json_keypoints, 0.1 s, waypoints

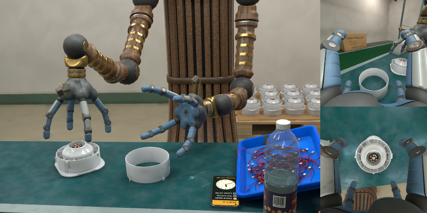R 867 -353 118, 21 -3 -98, -78 -60 -15, 189, tips 0 -104 179, 104 0 179, 0 104 179, -104 0 179. L 881 -69 171, 73 -67 12, -54 -46 70, 195, tips 0 110 179, 110 0 179, 0 -130 167, -131 0 167. Camera 2053 138 636, -93 -16 -34, -15 99 -6
{"right": {"points": [841.9, -349.7, 235.0, 948.8, -290.2, 133.3, 785.1, -416.2, 102.1], "thumb": [0.0, -104.4, 179.1], "index": [104.1, 0.0, 179.2], "middle": [0.0, 104.1, 179.2], "ring": [-104.1, 0.0, 179.2]}, "left": {"points": [793.5, 11.8, 156.1, 823.1, -118.5, 246.4, 939.5, -18.7, 95.0], "thumb": [0.0, 109.8, 178.8], "index": [109.8, 0.0, 178.8], "middle": [0.0, -130.5, 167.3], "ring": [-130.5, 0.0, 167.3]}}

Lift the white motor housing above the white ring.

{"right": {"points": [854.1, -352.7, 228.2, 952.5, -293.8, 120.1, 790.7, -416.8, 98.9], "thumb": [0.0, -102.1, 179.0], "index": [101.2, 0.0, 179.2], "middle": [0.0, 101.2, 179.2], "ring": [-101.2, 0.0, 179.2]}, "left": {"points": [800.8, 4.8, 155.4, 830.9, -125.7, 245.1, 946.9, -25.0, 94.1], "middle": [0.0, -130.8, 167.1], "ring": [-130.8, 0.0, 167.1]}}
